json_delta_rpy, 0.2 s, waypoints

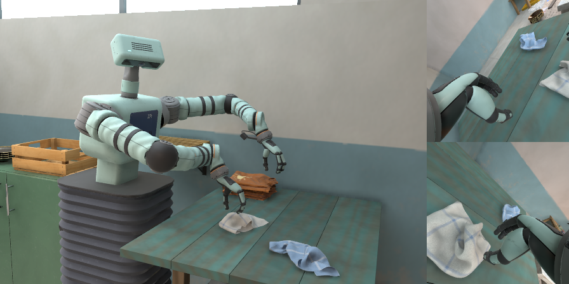R 480 -20 878, 0 0 -100, 97 -24 0, 39, tips 13 13 105, 18 66 105, 3 65 105. L 552 204 978, 0 0 -100, -94 33 0, 40, tips 13 -13 104, 18 -65 106, 4 -66 105. Base. Camera 926 -1256 1324, -39 91 -16, 92 40 3

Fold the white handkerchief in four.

{"right": {"position": {"x": -2.9, "y": -3.0, "z": -13.9}, "rotation": {"roll": -0.2, "pitch": -0.1, "yaw": -6.2}, "thumb": {"thumb_x": 0.2, "thumb_y": -0.6, "thumb_z": 0.0}, "index": {"index_x": 0.0, "index_y": -0.1, "index_z": 0.0}, "middle": {"middle_x": 0.0, "middle_y": -0.2, "middle_z": 0.0}}, "left": {"position": {"x": 0.0, "y": 0.0, "z": -0.1}, "grip": 0.50, "thumb": {"thumb_x": 0.1, "thumb_y": 0.3, "thumb_z": 0.0}, "index": {"index_x": 0.0, "index_y": -0.1, "index_z": 0.0}, "middle": {"middle_x": 0.2, "middle_y": -0.2, "middle_z": -0.5}}}
